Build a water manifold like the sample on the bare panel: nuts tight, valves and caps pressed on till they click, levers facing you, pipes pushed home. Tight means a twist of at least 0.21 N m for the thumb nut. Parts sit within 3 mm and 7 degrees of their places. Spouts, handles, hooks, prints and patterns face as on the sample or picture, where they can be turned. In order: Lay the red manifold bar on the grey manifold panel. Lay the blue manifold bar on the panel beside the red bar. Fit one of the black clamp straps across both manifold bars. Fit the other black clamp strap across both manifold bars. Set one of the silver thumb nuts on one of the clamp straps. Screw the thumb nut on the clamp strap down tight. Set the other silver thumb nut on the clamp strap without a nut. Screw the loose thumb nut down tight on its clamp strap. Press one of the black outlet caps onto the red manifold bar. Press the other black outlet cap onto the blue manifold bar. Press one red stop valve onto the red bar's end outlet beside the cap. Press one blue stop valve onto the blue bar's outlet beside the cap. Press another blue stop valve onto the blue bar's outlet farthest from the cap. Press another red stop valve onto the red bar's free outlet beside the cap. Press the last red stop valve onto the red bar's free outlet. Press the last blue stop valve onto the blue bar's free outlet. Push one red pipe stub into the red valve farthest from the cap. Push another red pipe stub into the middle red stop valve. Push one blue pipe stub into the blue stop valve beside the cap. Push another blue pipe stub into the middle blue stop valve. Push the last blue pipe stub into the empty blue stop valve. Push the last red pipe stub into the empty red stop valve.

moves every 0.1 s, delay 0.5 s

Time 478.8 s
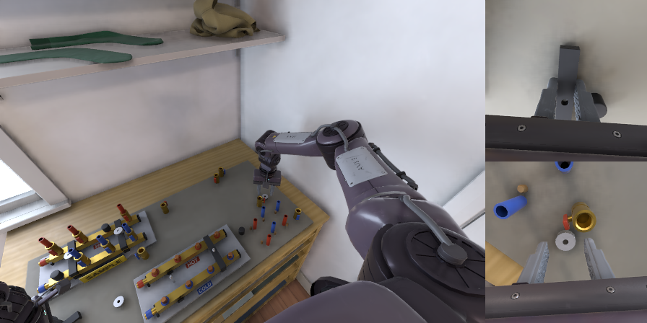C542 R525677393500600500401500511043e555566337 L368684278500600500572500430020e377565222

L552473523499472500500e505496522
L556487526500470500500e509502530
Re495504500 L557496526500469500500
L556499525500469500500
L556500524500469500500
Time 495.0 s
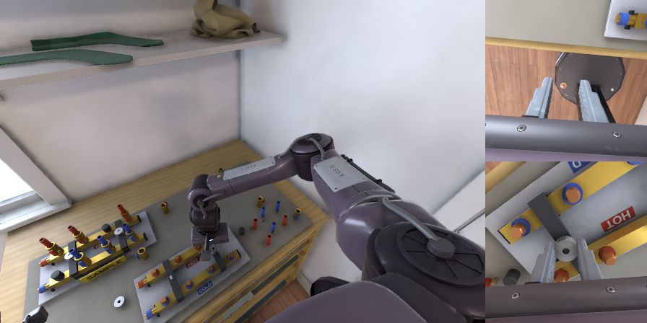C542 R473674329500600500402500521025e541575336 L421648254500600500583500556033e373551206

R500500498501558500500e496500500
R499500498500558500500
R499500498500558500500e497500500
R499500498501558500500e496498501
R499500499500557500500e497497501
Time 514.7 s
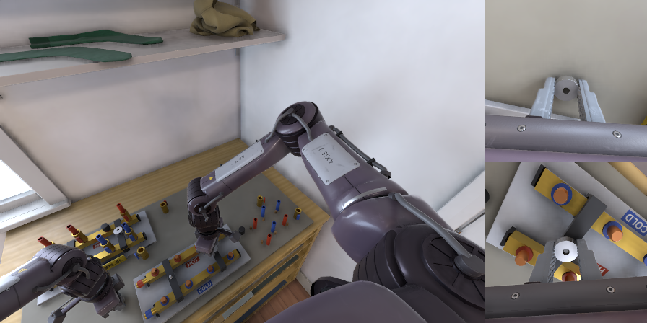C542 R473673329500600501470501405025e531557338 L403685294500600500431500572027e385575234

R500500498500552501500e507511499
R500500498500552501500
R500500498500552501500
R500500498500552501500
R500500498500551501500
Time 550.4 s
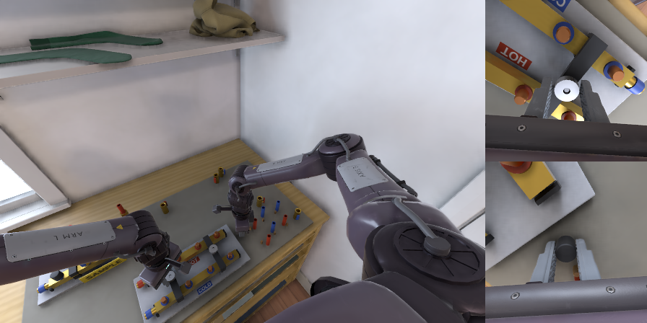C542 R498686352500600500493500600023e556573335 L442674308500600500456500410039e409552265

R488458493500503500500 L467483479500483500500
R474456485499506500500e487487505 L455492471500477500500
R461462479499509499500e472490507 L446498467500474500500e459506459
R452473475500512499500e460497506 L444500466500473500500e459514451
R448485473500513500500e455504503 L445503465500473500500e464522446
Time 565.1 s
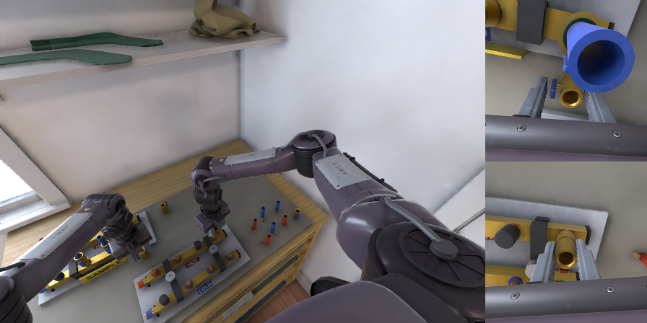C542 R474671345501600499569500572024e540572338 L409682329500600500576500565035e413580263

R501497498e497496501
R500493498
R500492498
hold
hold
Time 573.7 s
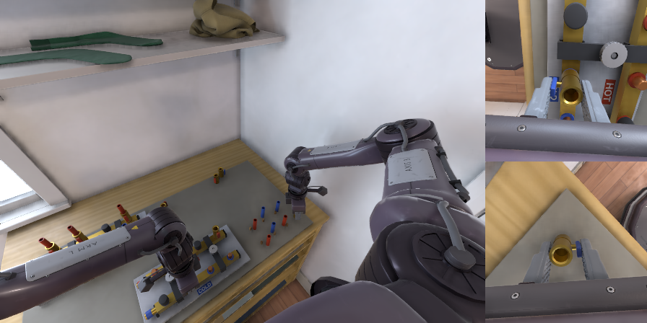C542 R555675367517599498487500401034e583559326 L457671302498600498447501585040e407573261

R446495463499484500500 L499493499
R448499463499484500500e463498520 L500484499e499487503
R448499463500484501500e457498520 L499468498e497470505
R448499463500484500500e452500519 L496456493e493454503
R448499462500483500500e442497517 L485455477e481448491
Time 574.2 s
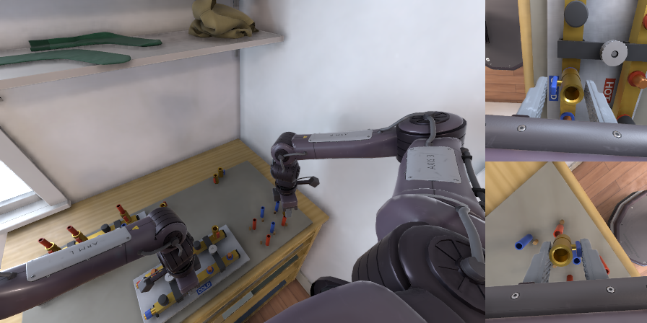C542 R534656353516599502510501400034e582555326 L457671302497600498447500585045e406573261

R448500463500484500500e437495513 L473463462500500499500e467461473
R454507468501486500500e444501506 L465478451e461480461
R463515474500489500500 L461492447500500498500e460492452
R478516484500493500500 L461498446e462495446
R493513494 L462500446500500499500
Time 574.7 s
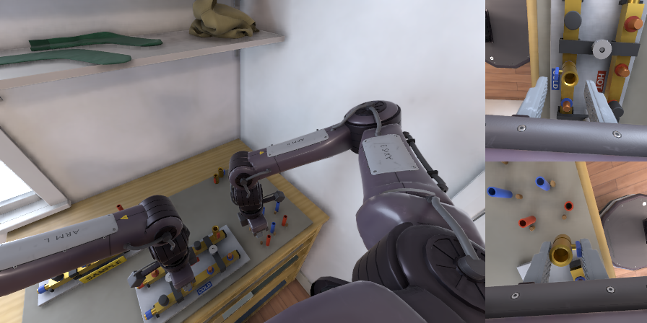C542 R504657333515599507541500409034e557554337 L454653298496600499447499585045e401554259

R501507499 L463500447
L466500450500500499500
L475500463
L485500477
L493500490
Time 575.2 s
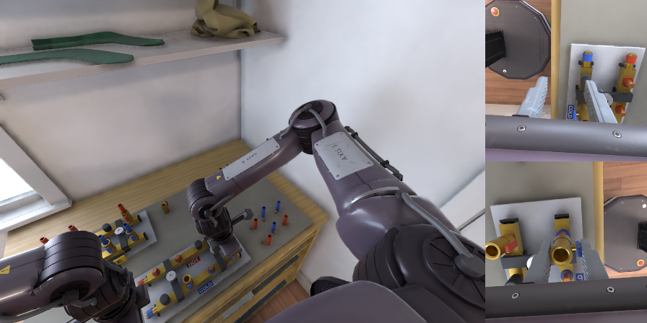C542 R489665323515598510556500417034e537557339 L431648268500600500447500585045e381548232

hold
hold
hold
hold
L501499498501500500500
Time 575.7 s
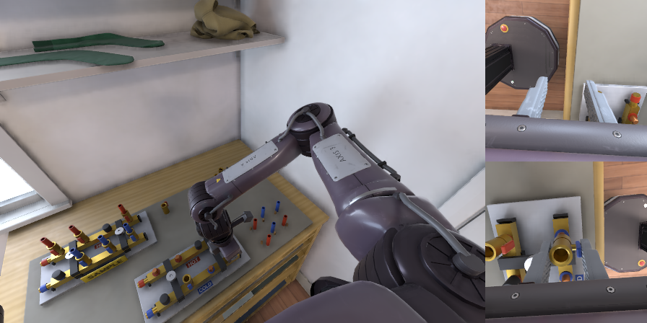C542 R489664324514598510556500417034e537558340 L421648255501600500447500585045e374549207

hold
hold
R501499500
hold
hold
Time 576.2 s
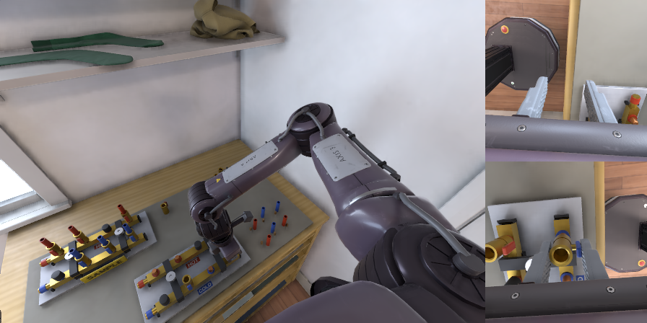C542 R489664323514598510556500417034e537557339 L421648254500600500447500585045e374549206

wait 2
R501501500
R502505500
R502510500
R501513500
R500515499
R501516500
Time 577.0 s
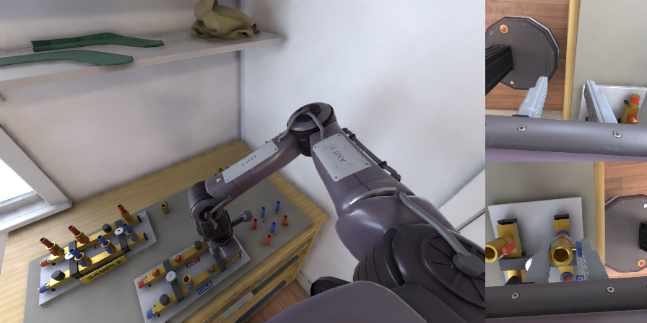C542 R489665324514598510556500417034e537558339 L421648254500600500447500585045e374549206

R502514500
R503514500 L501500500
R503516501500500501500
hold
hold
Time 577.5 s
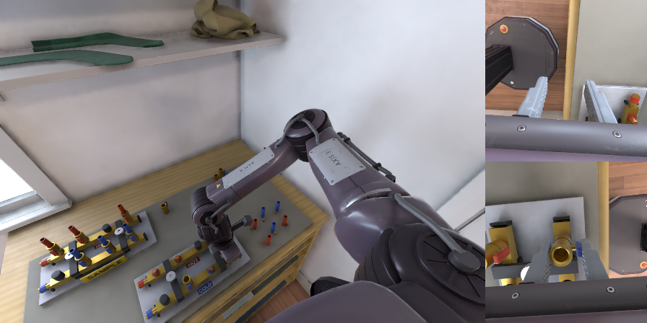C542 R489672324515598510556500417034e535562339 L421648255500600501447500585045e374549207

R503511500
R502506500
R502501500
R502497499
R502496499
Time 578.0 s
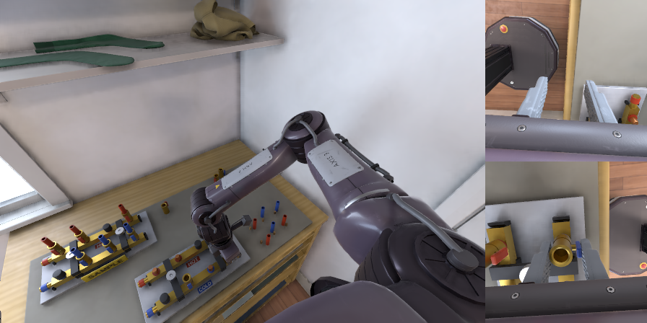C542 R488672325515598510556500417034e535562340 L421649256500600501447500585045e373549209

hold
hold
hold
R501497500
R501499500500500501511
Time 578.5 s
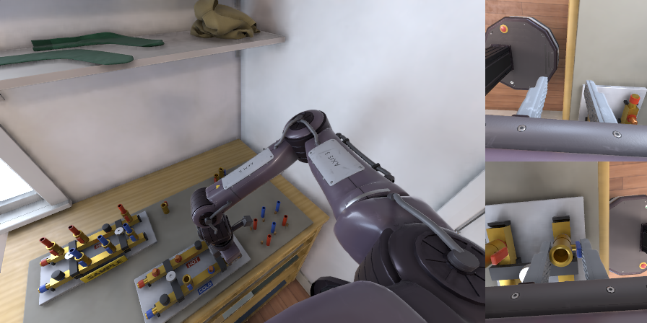C542 R489671323515598510556500417034e536561338 L421648254501600500447500585045e374549206

hold
hold
hold
hold
hold
R501499499
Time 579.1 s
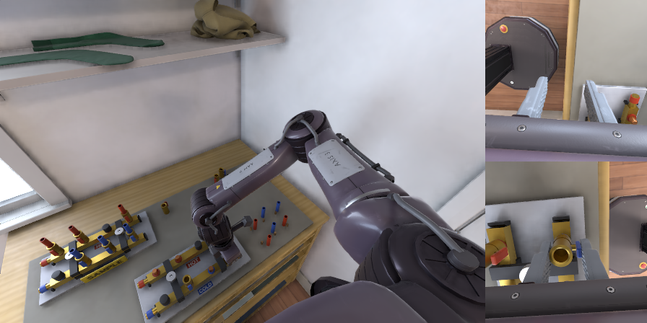C542 R489671324515598510556500417034e536562339 L421648254500600500447500585045e374549206

R501493499
R500484499
R500469499
R501456499e506471501 Le500499501
R501451499e505461500
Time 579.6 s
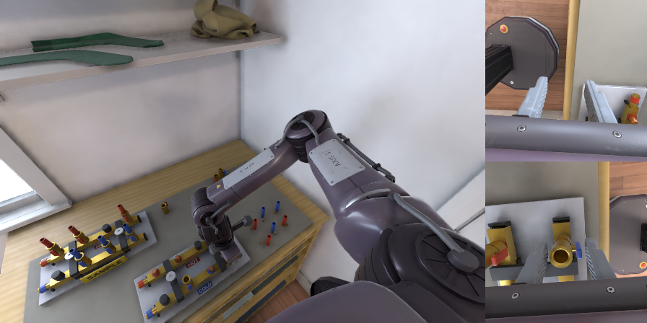C542 R489671324514599509556500417045e536561339 L421648254500600500447500585045e373549206

R502453499e503458497
R501465499e501468496
R500478499e499479496
R501490500e499490498
Re498497499
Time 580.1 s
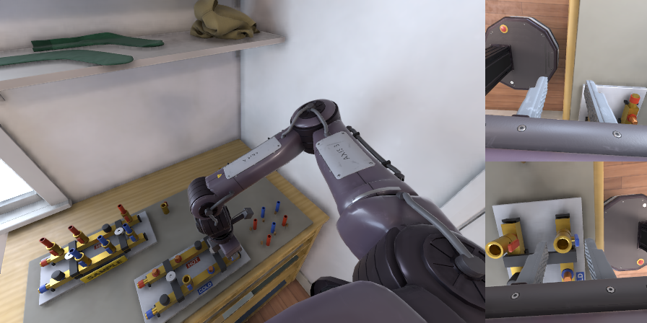C542 R489655324514599510556500417045e539549339 L421648254500600500447500585045e374549206

hold
hold
hold
hold
B500499502
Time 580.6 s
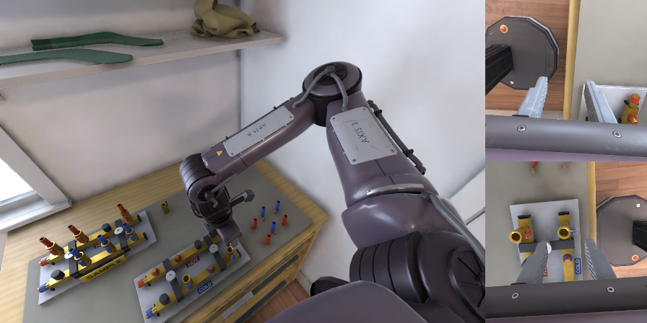C542 R489641324514599510556500417045e540538338 L421647255500600500447500585045e374549207

B499497510
B497493520
B495489531
B494486540
B493483549
B492480556
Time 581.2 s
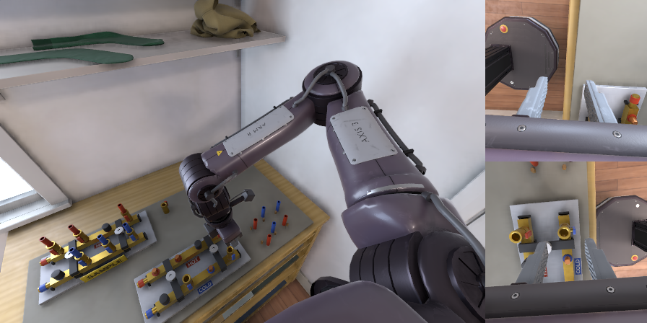C542 R489641324514598510556500417045e540537338 L421647254500600500447500585045e374548206

B491478563
B491476569
B490474573
B490473576
B490473577
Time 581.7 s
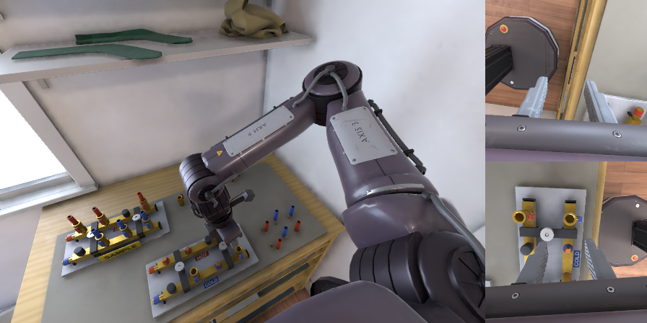C542 R489641324514598510556500417045e540537338 L421647254500600500447500585045e374548206

B490473577
B490474576
B490475573
B491476569
B492478563
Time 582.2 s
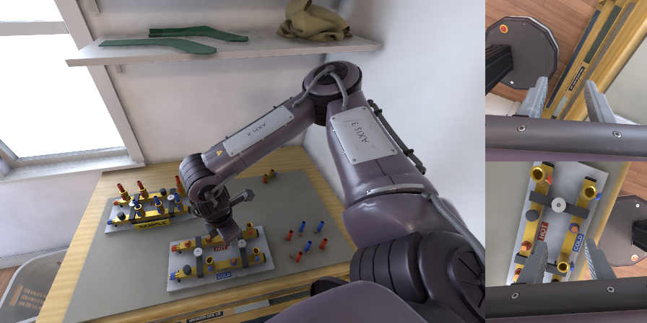C542 R489641324514598510556500417045e542537336 L421647255500600500447500585045e372548210

B492480556
B493483548
B494487539
B496490530
B497493520
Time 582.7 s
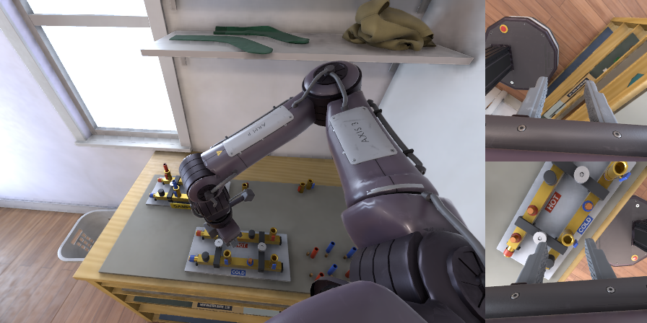C542 R489641324514598510556500417045e540537338 L421647255500600500447500585045e373548207

B499497509
hold
hold
hold
hold
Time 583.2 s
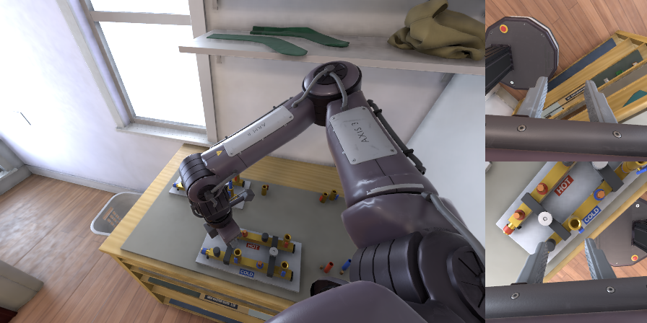C542 R489641324514599510556500417045e539537338 L421647255500600500447500585045e373548207

hold
hold
hold
R504500506500500500494
R508500515500500501500
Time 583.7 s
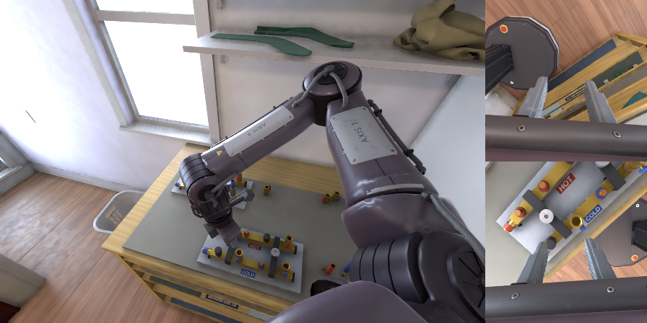C542 R489641324514598510556500417045e540537338 L421647254500600500447500585045e374548206

R516499531499501502500
R523499545498501503500
R527500552498501503500
R528500554498501503500
R527502554499500503500e523502495
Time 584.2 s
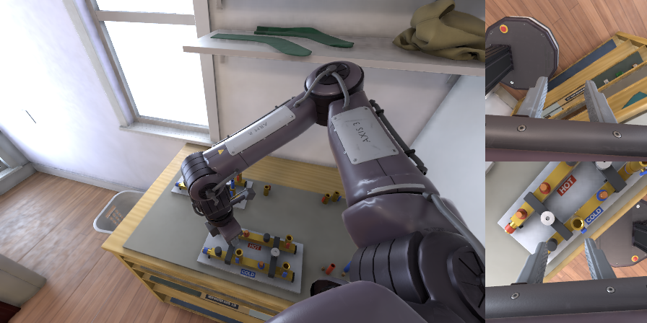C542 R491641327514599510556500417045e543537338 L421647255501600500447500585045e374548206

R525506553499500502500e515504497
R524517553499501502500e507517501
R526530553498501503500
R527537553498501503500
R526538553499500503500
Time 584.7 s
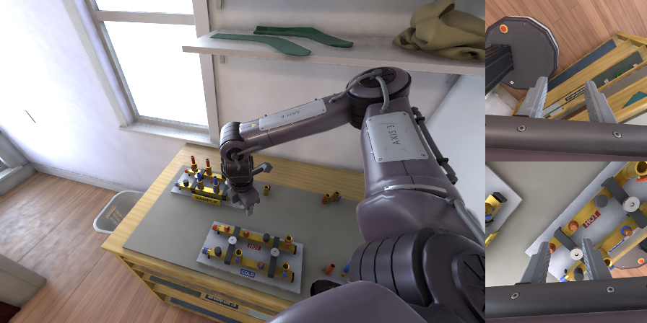C542 R505642358508600505554500416039e562539335 L421647254500600500447500585045e373548206

R523535548499500503500
R520531543
R515525534500500502500
R509517521
R504508510
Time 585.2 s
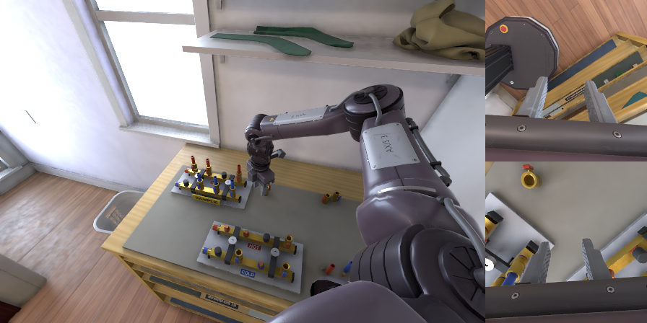C542 R521660388503600501553499415039e560549336 L421647254500600500447500585045e373548206

R500502502
hold
hold
hold
hold
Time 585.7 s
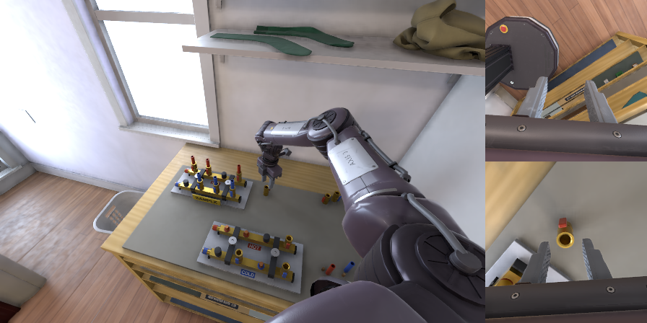C542 R527670401500600500553500415039e548561338 L421647254500600500447500585045e373548206

hold
hold
R499498498
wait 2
R501500498500501500500
R501504497500505500500
R501509496500508500500
